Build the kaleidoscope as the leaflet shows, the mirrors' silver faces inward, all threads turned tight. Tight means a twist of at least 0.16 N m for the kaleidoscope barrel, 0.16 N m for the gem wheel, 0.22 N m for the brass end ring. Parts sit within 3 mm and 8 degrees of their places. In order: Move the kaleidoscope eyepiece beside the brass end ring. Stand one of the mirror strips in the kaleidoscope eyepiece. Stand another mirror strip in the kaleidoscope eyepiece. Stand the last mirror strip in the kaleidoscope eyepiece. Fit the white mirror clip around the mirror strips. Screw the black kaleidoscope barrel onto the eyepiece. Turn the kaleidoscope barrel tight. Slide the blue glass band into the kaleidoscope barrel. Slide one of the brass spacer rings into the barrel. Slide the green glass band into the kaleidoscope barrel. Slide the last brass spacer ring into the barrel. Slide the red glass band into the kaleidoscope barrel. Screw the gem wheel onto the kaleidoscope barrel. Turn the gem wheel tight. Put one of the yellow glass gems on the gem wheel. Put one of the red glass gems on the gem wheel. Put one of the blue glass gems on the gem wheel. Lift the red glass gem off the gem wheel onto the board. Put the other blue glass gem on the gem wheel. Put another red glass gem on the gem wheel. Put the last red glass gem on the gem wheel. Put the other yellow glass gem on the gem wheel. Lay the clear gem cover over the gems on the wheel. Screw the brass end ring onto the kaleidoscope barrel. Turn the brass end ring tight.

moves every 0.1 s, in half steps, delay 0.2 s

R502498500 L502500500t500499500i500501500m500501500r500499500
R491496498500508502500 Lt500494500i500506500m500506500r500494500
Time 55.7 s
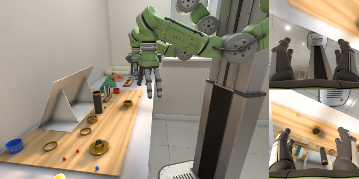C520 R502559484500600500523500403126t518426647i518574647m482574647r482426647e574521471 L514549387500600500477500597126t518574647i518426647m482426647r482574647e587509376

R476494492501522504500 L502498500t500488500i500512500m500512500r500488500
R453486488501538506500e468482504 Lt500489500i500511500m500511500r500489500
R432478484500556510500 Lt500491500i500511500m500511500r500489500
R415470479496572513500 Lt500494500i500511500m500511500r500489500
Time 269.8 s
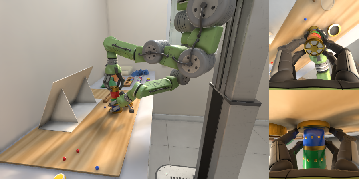C520 R466605458438561549438500422079t518452647i518547646m482526645r482474645e571558467 L468572457500600500583500556044t519530646i518469646m482469646r482530646e525514405

Rt500501500i500493500m500510501r500491501 L501500497500432500500t500507500i500493500m500493500r500507500
Rt500501500i500495500m500508501r500493501 L501498497500408500500t499508500i500492500r500509500
Rt500505500i500489500m500499500r500501500 L502498499500396500500i500495500m500496500r500507500
Rt500513500i500479499m500487498r500513498 L502498499500392500500t500502500i500499500r500502500
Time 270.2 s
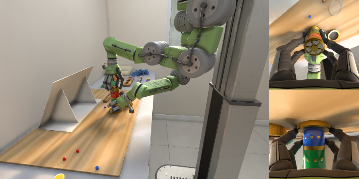C520 R466605458438561549438500422081t518450646i518547646m482536646r482465646e571558467 L468572456500600500548500588057t519536646i518464646m482464646r482536646e525516405

Rt500522499i500466495m500475494r500525494 L502500499500390500500t500499500
Rt500522498i500465494m500478494r500522494 L502500499500392500500
Rt500516499i499474497m500494499r500507498 L503498501500392500500
Rt500509500i499482499m500503501r500498501 L503498501500392500500
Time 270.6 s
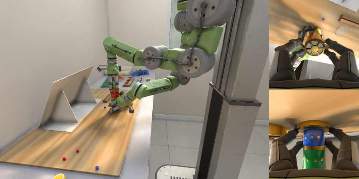C520 R466605458438561549438500422079t519452647i518547646m482525645r482475645e571558467 L468572456500600500469500595060t518538646i518462646m482463646r482538646e524521405

Rt500501500i499494500m500514502r500487502 L502498499500392500500
Rt500495500i500502500m500520501r500481501 L502500499500392500500
Rm500516501r500485501 L502500499499392498500
Rt500501500i500495500m500503500r500497500 L502500499499392498500
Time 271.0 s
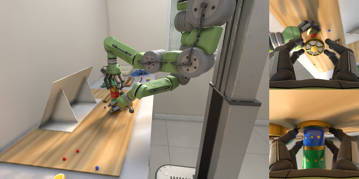C520 R466605458438561549438500422082t519450647i518548646m482537647r482464647e571558467 L468572457500600501409500542059t518538646i518462646m482463646r482538646e524525405

Rt500513500i500481499m500483498r500516498 L502498499500390500500
Rt500526498i500463494m500465492r500534492 L502498499500392500500
Rt500534494i500449486m500457484r500543484 L502500499500392500500
Rt500529496i500456490m500476492r500525491 L502500499500392500500
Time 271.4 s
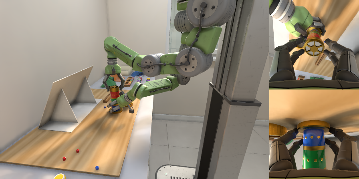C520 R466605458438561549438500422079t519451647i518547646m482526644r482474645e571558467 L468572457500600500407500462059t518538646i518462646m482463646r482538646e523529406

Rt500521498i500466494m500489497r500513496 L502498499500392500500
Rt500512500i500477498m500499501r500502500 L502498499499392498500
Rt500507500i500484499m500505501r500496501 L502498499500392500500e497504502
Rt500504500i500489500m500509501r500492501 L502500499500392500500
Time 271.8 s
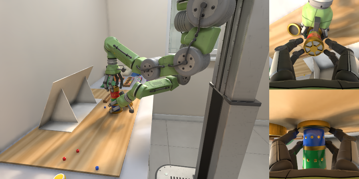C520 R466605458438561549438500422079t519452647i518547646m482525645r482475645e571558467 L468572457500600500465500406059t518538646i518462646m482463646r482538646e522533407

Rt500502500i500492500m500511501r500491501 L503500498500392500500e497502502
Rt500498500i500499500m500513501r500488501e500504500 L502498499500392500500e500494500
Rt500502501i500495501m500506501r500494501 L502498499500402500500
Rt500508500i500487500m500494499r500505499 L502500499500418500500e498500501
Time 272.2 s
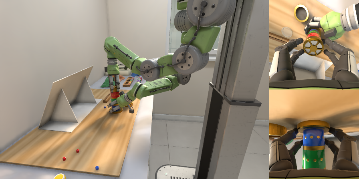C520 R466605458438561549438500422082t519449647i518547646m482536646r482465646e571558467 L468572457500600500544500410059t518538646i518462646m482463646r482538646e522533407

Rt500519499i500473497m500477496r500522496 L502498499500446500500t500495500i500505500m500505500r500495500
Rt500532495i500455489m500462488r500537487 L502500499500476500500
Rt500530495i500457489m500472490r500528490 L502502499t500495500i500505500r500495500
Rt500522498i500466494m500488497r500514496 Lt500495500i500505500m500504500r500495500
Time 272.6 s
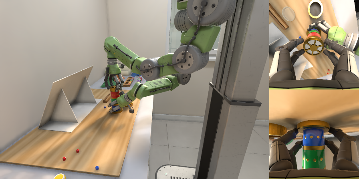C520 R466605458438561549438500422079t519452647i518546646m482524644r482475645e571557467 L468572456500600500577500436052t518534646i518465646m482466646r482535646e522533407

Rt500513500i500477498m500499500r500502500 Lt500495500i500505500m500504500r500495500
Rt500505501i500489500m500510502r500492502 Lt500501500i500500501m500504500r500495500
Rt500497500i500501500m500520502r500481502 Lt500501500m500499500r500495500
Rt500496500i500502500 Lt500493499i500510498m500508499r500492499
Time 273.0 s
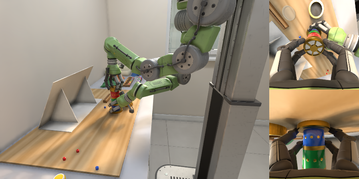C520 R466605458438561549438500422080t519451647i518546646m482526645r482473645e571557467 L468572457500600500577500436048t518531647i518467647m482469646r482530646e522533407

Rt500499500i500500501m500509500r500491500 Lt500479495i500529491m500527492r500474492
Rt500510500i500485499m500489498r500512498 L502500499500514500500t500469488i500544480m500542482r500460481
Rt500524498i500467495m500469493r500531493 L502500499500540500500t500467486i500547477m500544478r500457477
Rt500535494i500451486m500456485r500544484 L502502499500570500500r500458478
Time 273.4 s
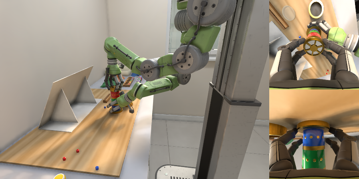C520 R466605458438561549438500422082t519449647i518547647m482539646r482461646e571557467 L468573457500600500575500433043t519529646i518469647m482472646r482526646e522533407

Rt500529496i500459491m500474492r500525492 L502500499500596500500t499468486m500542479r500459479
Rt500521498i500468495m500491498r500512497 L504500500500610500500
Rt500513500i500479498m500502501r500501500e499502498 L504500500500614500500e504480495
Rt499508500i500485500m500507502r500496501 L503500498500616500500
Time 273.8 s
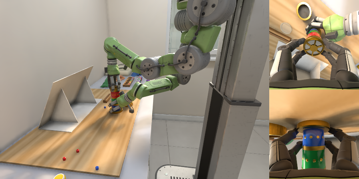C520 R466605458438562549438500422078t519451646i518546646m482523644r482475644e571557467 L468573457500600500518500402043t519528646i518469646m482473646r482525645e523531407

Rt499505500i500490500m500510502r500492501 L503500498500616500500
Rt500503500i500493500m500510501r500490501 L503500498500614500500
Rt500497500i500502500m500515501r500485501 L503502498500614500500
Rt500501501i500497501m500507501r500494501 L502502496500614500500
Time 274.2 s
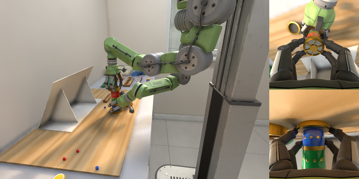C520 R466605458438561549438500422080t518450646i518546646m482533646r482468646e571558467 L468573457500600500436500423043t519528646i518469646m482473646r482525645e524527406

Rt500507501i500488500m500495500r500506500 L502502496500616500500
Rt500519499i500474497m500477495r500523495e499502498 L500502496500616500500e502476496
Rt500530496i500457490m500463488r500537488 L500502496500614500500
Ri500456490r500529490 L501502494500614500500
